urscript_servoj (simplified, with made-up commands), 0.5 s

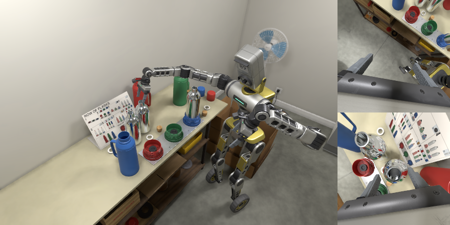R joints 96 56 -85 49 -91 80 -10, 580 -511 1112, 34 2 -94, 4 -100 0, 76. L joints 138 64 -103 105 -59 89 -5, 405 245 1279, 27 -32 -91, -77 -64 0, 110. Torso joints 484. Base. Camera 1092 756 2106, -39 -66 -64, -86 51 0
right: servoj([1.6779, 0.9857, -1.4813, 0.8623, -1.5817, 1.4013, -0.1684])
right: rq_move(80)
left: servoj([2.4102, 1.1216, -1.7991, 1.8324, -1.0253, 1.5506, -0.0887])
left: rq_move(0)
set_torso([0.484])
set_base([0.000, 0.000, 0.0000])

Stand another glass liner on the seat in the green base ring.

right: servoj([1.5787, 1.0040, -1.4834, 0.8928, -1.5694, 1.3026, -0.1598])
set_base([0.000, 0.000, -0.0002])
